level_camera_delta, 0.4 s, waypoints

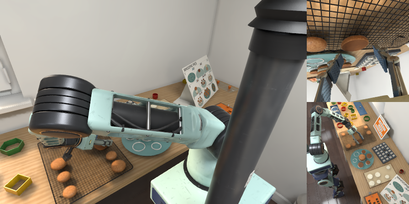R -228 589 643, 29 66 70, -92 0 39, 76. Base. Camera 647, 2 50 86, 100 -3 0

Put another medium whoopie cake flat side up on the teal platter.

R501492502462485509503 B500500500
